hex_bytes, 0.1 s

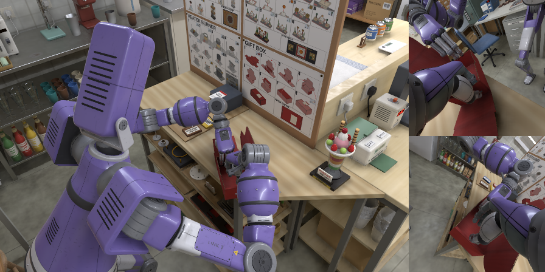R 57 859 755, 1 100 0, -39 1 92, 29, tips 15 25 125, 24 69 126, 6 68 125, -10 40 66. L 20 919 895, 1 100 -3, -22 4 97, 0, tips 15 -42 123, 23 -52 126, 5 -52 124, -10 -43 56. Base. Camera 1800, -4 66 75, 100 6 0

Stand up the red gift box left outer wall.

8017AE85D8017FC86CBEB7F67ED804800800800800800800800800800800800800800800800FFF800800800800800800800800800800800800800800800
